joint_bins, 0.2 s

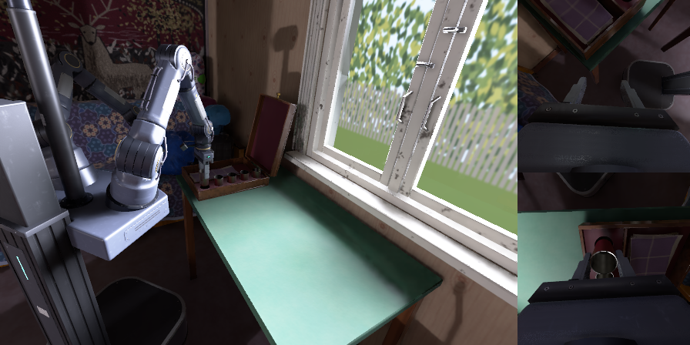R joints -25 44 -31 110 1 31 37, 432 -188 110, -1 0 -100, 58 81 -1, 44. L joints 19 45 17 99 5 38 80, 483 119 134, 1 -57 -82, -100 -2 0, 64. Torso joints 548. Base. Camera -489 -783 669, 84 30 -45, 36 -93 6

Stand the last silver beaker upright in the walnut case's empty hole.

129 129 128 128 128 127 128 80 128 128 128 128 128 128 128 149 128 128 128 128
